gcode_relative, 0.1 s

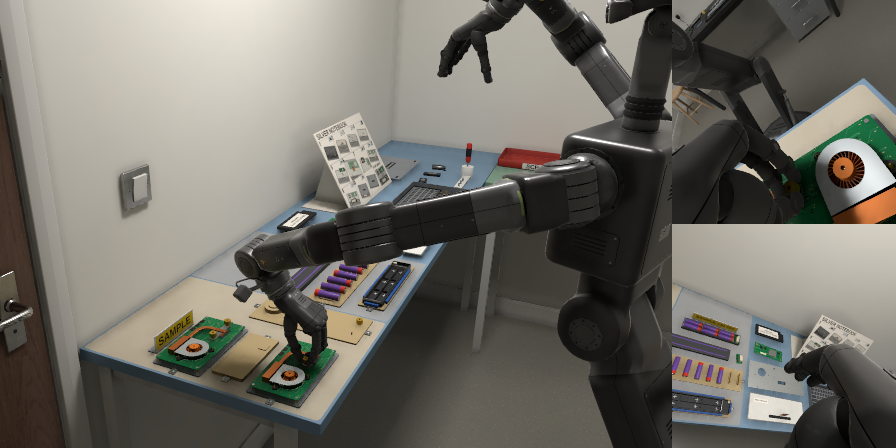R 372 6 551, 0 0 -100, 100 0 0, 96, tips 15 -12 123, 21 106 124, 4 106 125, -13 107 122, -28 104 102. L 376 464 34, 0 -2 -100, 91 42 -1, 1, tips 18 -38 124, 25 -59 126, 6 -49 123, -10 -43 56, -22 -42 51. Base. Camera -378 1147 725, 65 -66 -37, -70 -71 3

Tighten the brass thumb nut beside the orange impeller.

T2 G91 G1 X0.2 Y0.6 Z0.0 A0.0 B0.1 C-4.1 S0.0
